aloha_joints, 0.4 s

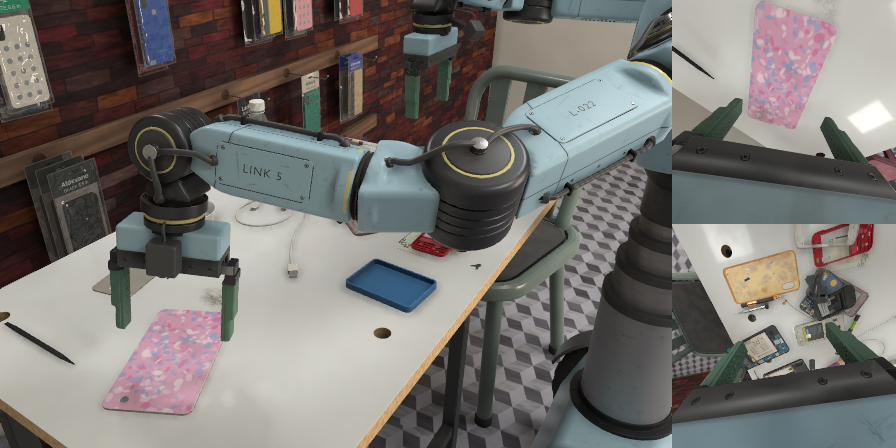R joints 89 -1 -77 81 -93 103 -99, 414 78 175, 0 0 -100, 0 100 0, 110. L joints 54 65 -38 57 59 -93 -78, 437 670 67, 2 17 -98, -87 -48 -10, 110. Torso joints 170. Camera -27 1015 483, 50 -73 -47, -83 -56 -2
[0.943, 1.139, -0.671, 0.991, 1.024, -1.624, -1.365, 1.00, 1.553, -0.016, -1.344, 1.414, -1.625, 1.792, -1.719, 1.00, 0.170]

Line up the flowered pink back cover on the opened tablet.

[1.110, 1.040, -0.806, 0.850, 0.915, -1.650, -1.631, 1.00, 1.555, -0.016, -1.343, 1.413, -1.623, 1.794, -1.719, 1.00, 0.169]
